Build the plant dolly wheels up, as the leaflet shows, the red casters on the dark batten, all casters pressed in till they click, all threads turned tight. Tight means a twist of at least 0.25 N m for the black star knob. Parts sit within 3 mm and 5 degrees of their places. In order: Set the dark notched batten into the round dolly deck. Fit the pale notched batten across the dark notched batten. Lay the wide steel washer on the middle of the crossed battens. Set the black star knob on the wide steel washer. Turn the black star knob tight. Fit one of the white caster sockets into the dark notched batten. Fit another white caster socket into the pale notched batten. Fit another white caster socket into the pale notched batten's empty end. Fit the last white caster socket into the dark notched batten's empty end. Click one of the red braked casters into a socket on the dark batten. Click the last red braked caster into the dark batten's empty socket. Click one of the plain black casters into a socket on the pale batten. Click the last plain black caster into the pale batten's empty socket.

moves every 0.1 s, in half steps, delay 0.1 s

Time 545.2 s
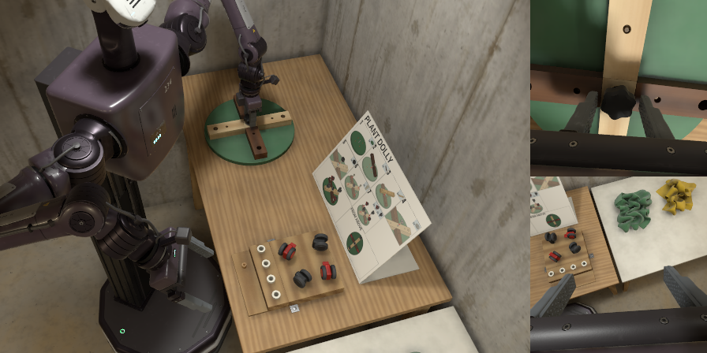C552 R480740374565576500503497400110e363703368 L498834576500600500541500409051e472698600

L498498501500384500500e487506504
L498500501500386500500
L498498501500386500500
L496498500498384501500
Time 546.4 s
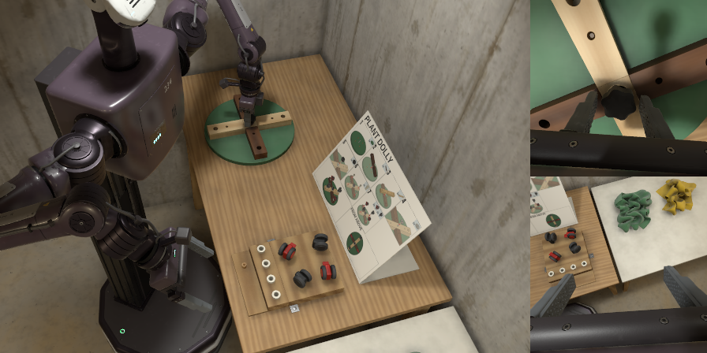C552 R480740374565576500503497400110e363703368 L498834577500600499510501599051e466700602

L497500499500394500460e490508503
L497500499500432500460
L498498501500476500460
hold
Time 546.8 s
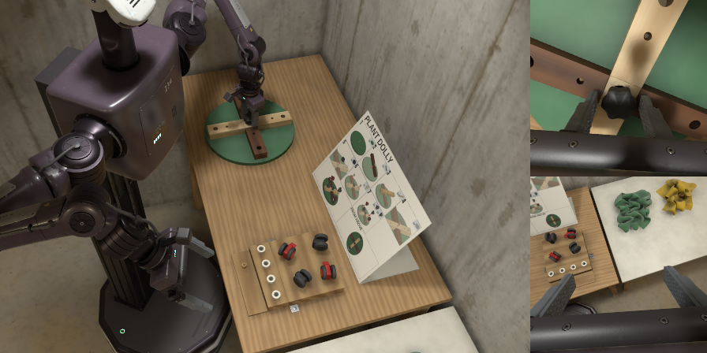C552 R480740374565576500503497400110e363703368 L498834576501600500442501581051e464702602

L498498501500500500460
hold
hold
hold
L497500499500548500500
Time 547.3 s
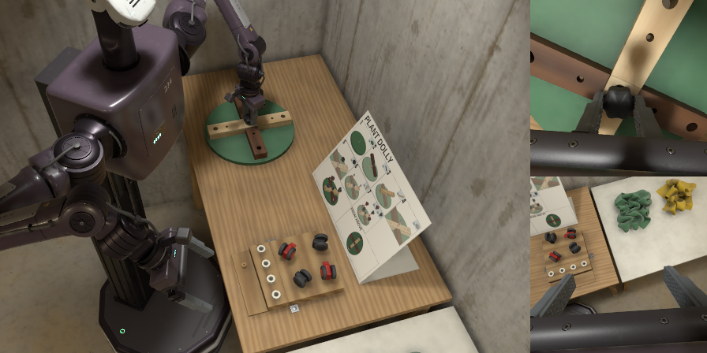C552 R480740374565576500503497400110e363703368 L498834577500600500441500581035e464702602

L497500499500598500500
L497500499500614500500e508496498
L499500498500614500500
L499500498500616500500
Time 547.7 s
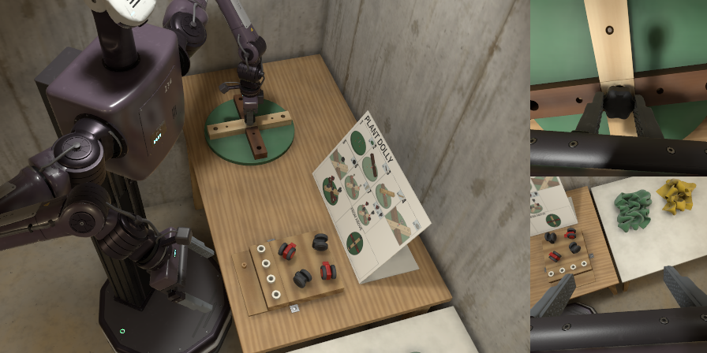C552 R480740374565576500503497400110e363703368 L498834577500600500505500600035e466701602

L499500498500616500500
L499500498499616498500
L499500498499616498500e502500499
L499500498499616498500
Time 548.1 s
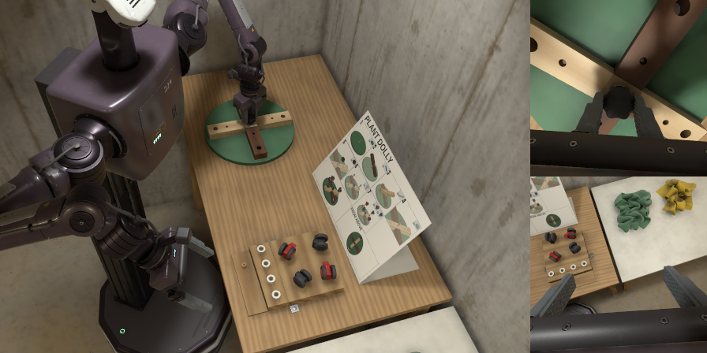C552 R480740374565576500503497400110e363703368 L498834577500600500580500560035e468699601

L499500498499614498500
L497500499499614498500
L497500499499616498500
L497500499499616498500
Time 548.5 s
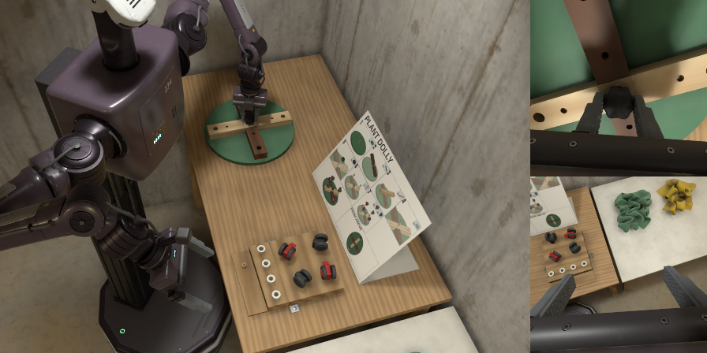C552 R480740374565576500503497400110e363704368 L498834577500600500598500478035e470699601

L497500499499614498500
L497500499499616498500e500500500
L497500499499616498500
L497500499497614499500
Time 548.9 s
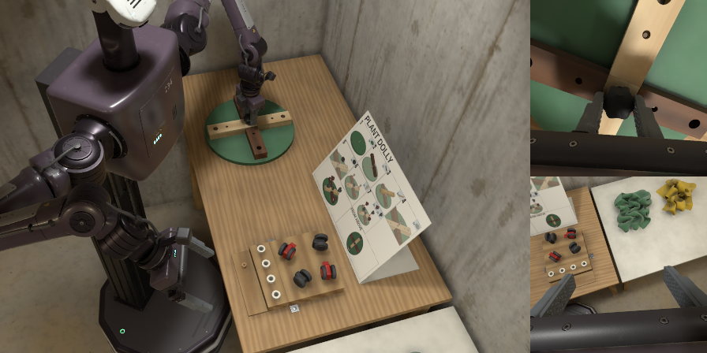C552 R480740374565576500503497400110e363703368 L498834577500600500545500411035e471698600

L497500499497614499500
L497500499497616499500
L497500499497616499500
L497500499497616499500
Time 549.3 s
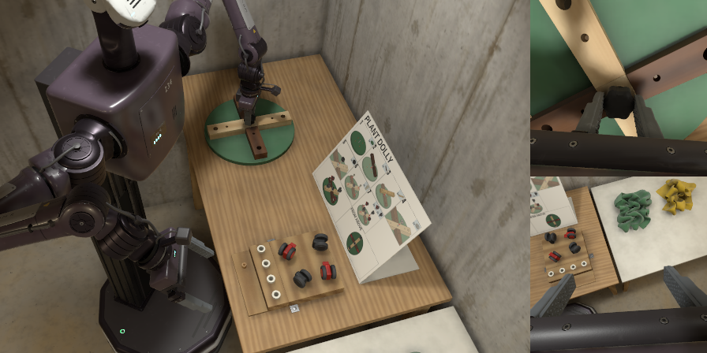C552 R480740374565576500503497400110e363703368 L498834577500600500461500408035e473697600

L497500499497616499500e502498499
L497500499498616501500
L497500499498606501516
L497500499498566501500
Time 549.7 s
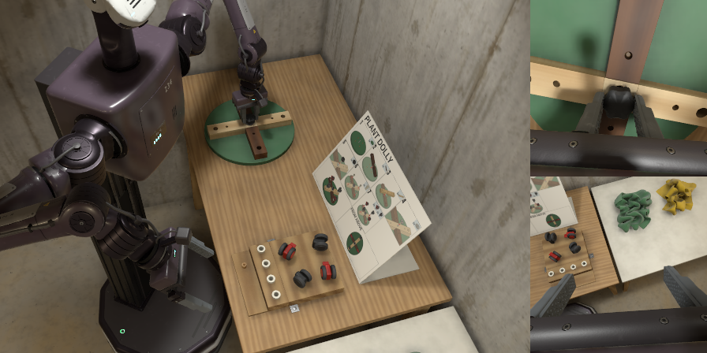C552 R480740374565576500503497400110e363703368 L498834577500600500405500470035e474696599

L497500499498524501500
hold
hold
hold
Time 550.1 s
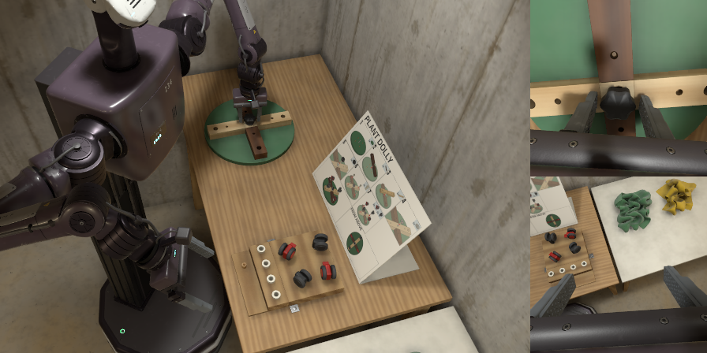C552 R480740374565576500503497400110e363703368 L498834576500600499401500489051e475696599

L498498501500492500500
L498498501500452500500
L498498501500408500500
L500498500500388500500
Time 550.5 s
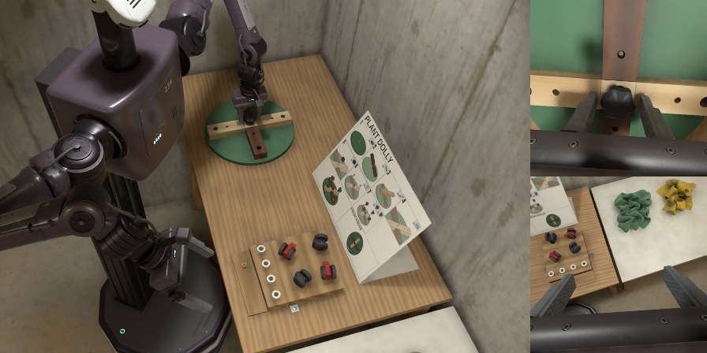C552 R480740374565576500503497400110e363703368 L498834576500600499406500465051e475696599

L498498501500384500500e487506504
L498500501500386500500
L497500499500386500500
L497500499500384500500
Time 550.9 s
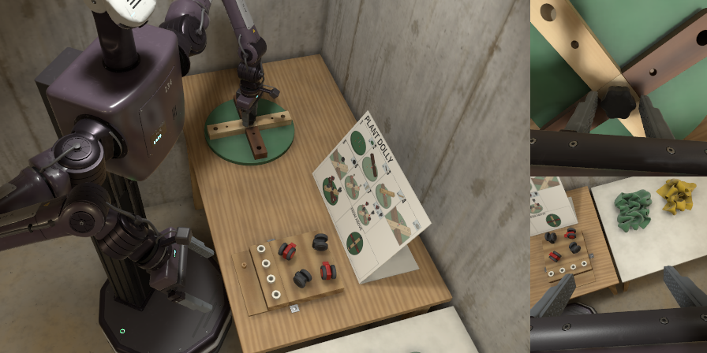C552 R480740374565576500503497400110e363704368 L498834576500600499466499406051e473697600

L498498501500384500500
L498498501500386500500
L498498501500386500500e493504504
L497500499498384501500
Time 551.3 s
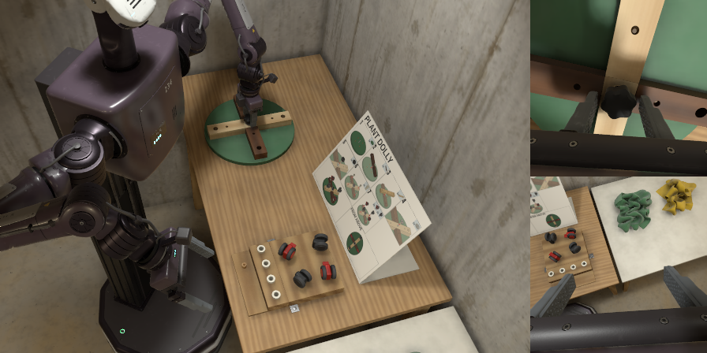C552 R480740374565576500503497400110e363704368 L498834577500600500550499414051e472697600

L499500498498384501500
L497500499501386502500e488510504
L498498501501386502500
L500498500500384500500
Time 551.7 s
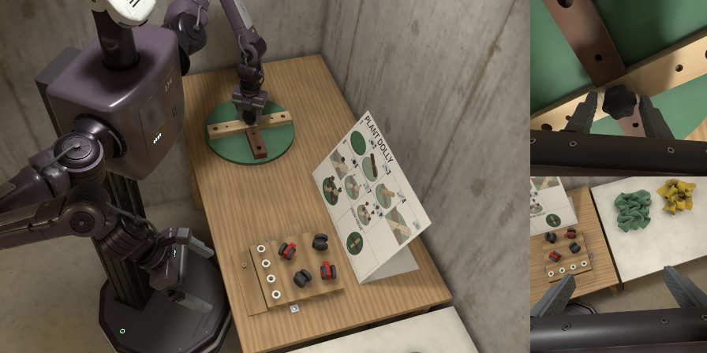C552 R480740374565576500503497400110e362703368 L498834576500600500599500483051e470699601

L498498501500384500500
L498500501500386500500
L497500499500386500500
L497498499500384500500e490506503
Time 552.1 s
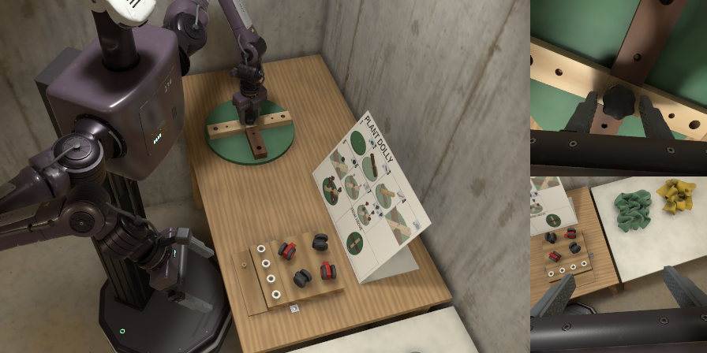C552 R480740374565576500503497400110e363703368 L498834577500600500576500565051e468699601

L498498501498384501500
L498498501498386501500
L497500499500386500500e490506503
L499500498500384500500
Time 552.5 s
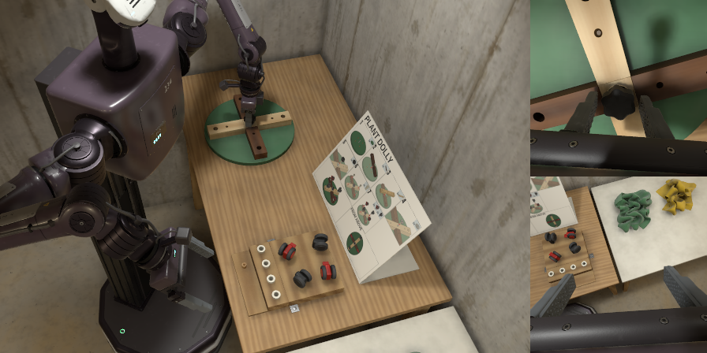C552 R480740374565576500503497400110e363703368 L498834577500600499499501600051e467700602

L498498501500394500460
L496498502500434500460
L497500499500476500460
hold
